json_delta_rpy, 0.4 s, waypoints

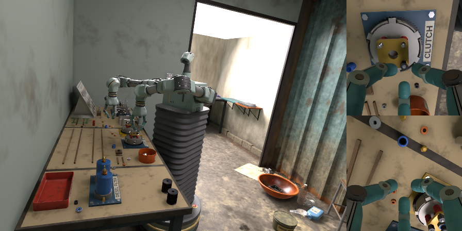R 396 -367 110, -1 1 -100, -80 60 1, 24, tips 0 -20 146, 17 10 147, -17 10 147. L 437 -50 116, 0 0 -100, -99 12 0, 25, tips 0 21 147, 17 -10 147, -17 -10 147. Base. Camera 1381 847 550, -80 -55 -24, -58 80 13

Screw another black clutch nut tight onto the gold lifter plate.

{"right": {"position": {"x": 73.3, "y": -89.0, "z": -34.2}, "rotation": {"roll": -0.1, "pitch": -0.6, "yaw": 28.7}, "thumb": {"thumb_x": 0.0, "thumb_y": 0.2, "thumb_z": 0.3}, "index": {"index_x": -0.1, "index_y": -0.2, "index_z": 0.2}, "middle": {"middle_x": -0.3, "middle_y": 0.2, "middle_z": 0.2}}, "left": {"position": {"x": -26.3, "y": 113.4, "z": 45.9}, "rotation": {"roll": 0.0, "pitch": -0.1, "yaw": 7.7}, "thumb": {"thumb_x": 0.0, "thumb_y": -1.4, "thumb_z": 0.0}, "index": {"index_x": 0.1, "index_y": -0.3, "index_z": 0.2}, "middle": {"middle_x": -0.2, "middle_y": -0.3, "middle_z": 0.0}}, "base": {"forward": -0.1, "left": 0.2, "turn_left": 0.0}}
